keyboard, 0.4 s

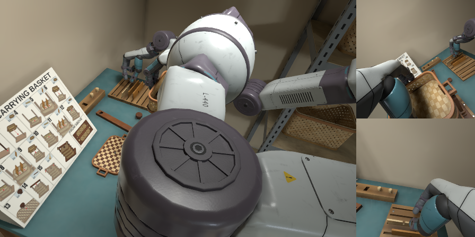R -129 710 976, -16 94 -29, -86 1 52, 3, tips 22 41 153, 24 75 155, 9 54 93. L 49 455 597, -1 100 -1, 94 1 -33, 119, tips 23 25 147, 30 -116 154, 5 -115 154. Base. Camera 795, 10 69 71, 99 -15 0

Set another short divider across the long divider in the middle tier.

R> x1 L> d1 f12 k1 x14
